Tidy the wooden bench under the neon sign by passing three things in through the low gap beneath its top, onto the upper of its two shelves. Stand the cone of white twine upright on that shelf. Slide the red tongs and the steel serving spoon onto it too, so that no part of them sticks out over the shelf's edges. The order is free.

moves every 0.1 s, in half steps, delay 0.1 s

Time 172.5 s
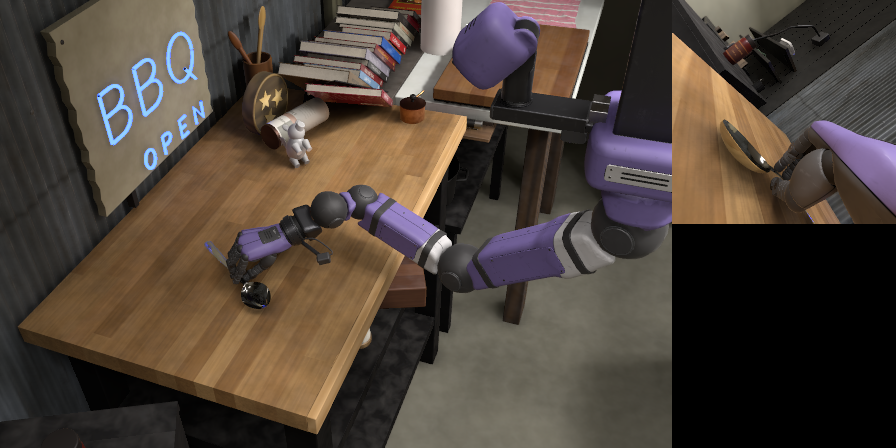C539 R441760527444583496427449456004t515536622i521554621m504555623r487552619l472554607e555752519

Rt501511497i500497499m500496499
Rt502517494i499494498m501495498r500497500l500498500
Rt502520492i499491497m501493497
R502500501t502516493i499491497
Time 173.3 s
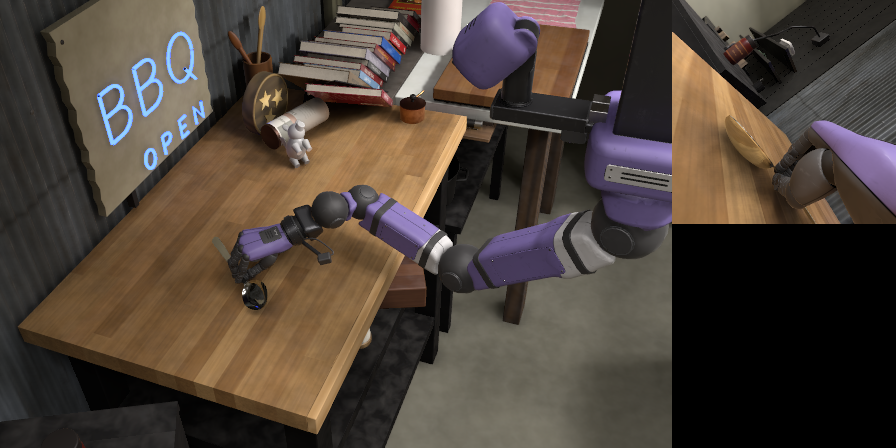C539 R441760528444583497427448456000t515541621i520552620m503552623r488548619l472550606e556752519

R507506504
R506506502
R506506502
R506506502
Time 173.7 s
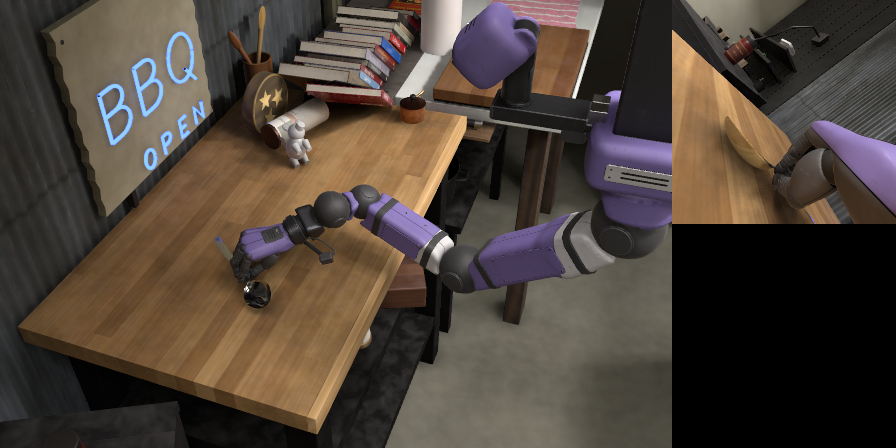C539 R442760528444583497427448456000t515541621i520551620m504552623r488547619l472550606e556752519

R504506501
hold
hold
R502498501
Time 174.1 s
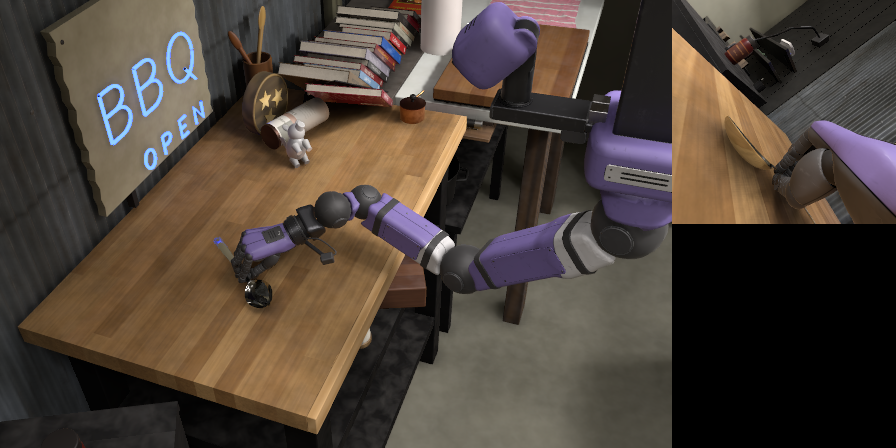C539 R442761528444582497427448455000t515541621i520551620m504552623r488547619l472550606e557753519

R502484501
R502468501
R504454499i500494498r500499499
R509442497
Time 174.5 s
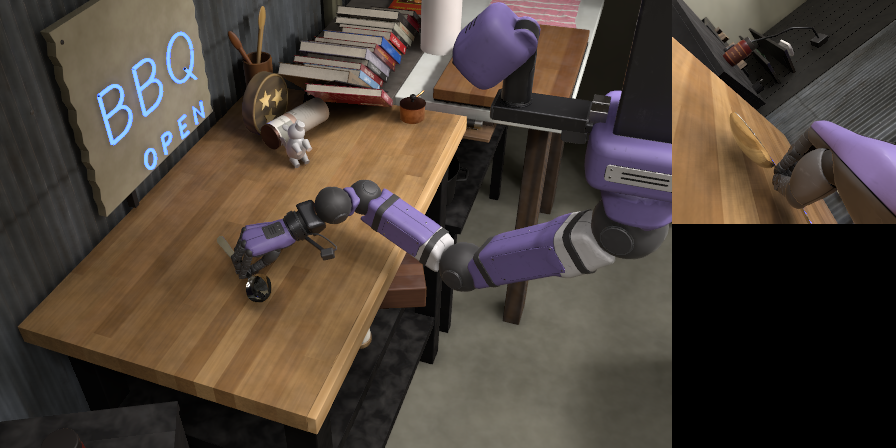C539 R443755528444583497427448456000t515542621i520550620m504551622r488546619l472550606e556751520

R519432494
R520434492
R517448493
R510468495
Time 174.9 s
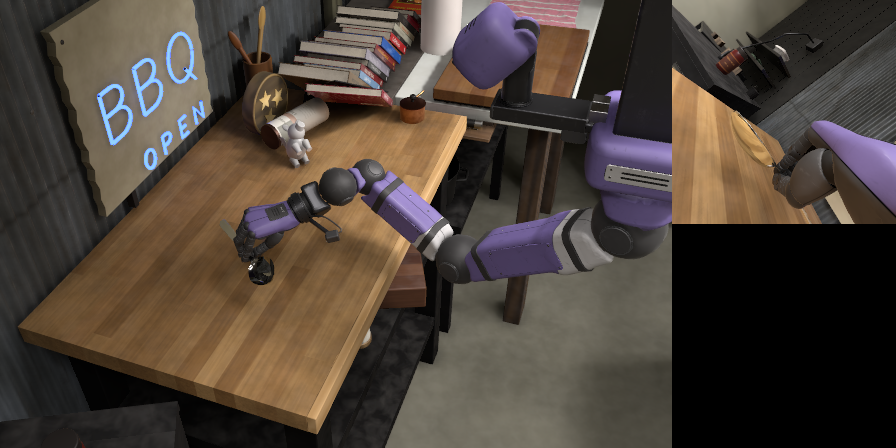C539 R447743527444583497427448456000t515542621i520550620m504551622r488547619l472550606e554748523

R505486497t501517492m500494497r500501500
hold
hold
hold
